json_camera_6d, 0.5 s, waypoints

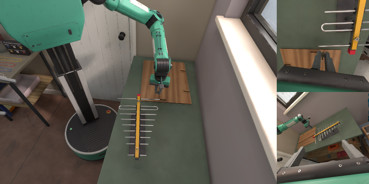R -477 16 560, 87 21 45, -8 95 -29, 110. L 122 -1 960, -1 66 75, -97 -18 15, 12. Base. Camera 908, 1 -65 -76
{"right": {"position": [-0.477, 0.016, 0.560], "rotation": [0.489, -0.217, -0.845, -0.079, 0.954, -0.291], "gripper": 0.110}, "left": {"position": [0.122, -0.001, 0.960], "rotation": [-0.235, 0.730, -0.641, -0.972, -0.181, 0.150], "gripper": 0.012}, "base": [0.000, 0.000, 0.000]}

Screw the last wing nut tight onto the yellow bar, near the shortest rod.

{"right": {"position": [-0.477, 0.016, 0.560], "rotation": [0.488, -0.218, -0.845, -0.078, 0.954, -0.291], "gripper": 0.110}, "left": {"position": [0.053, 0.137, 0.840], "rotation": [-0.328, 0.706, -0.628, -0.945, -0.248, 0.214], "gripper": 0.000}, "base": [0.000, 0.000, 0.000]}
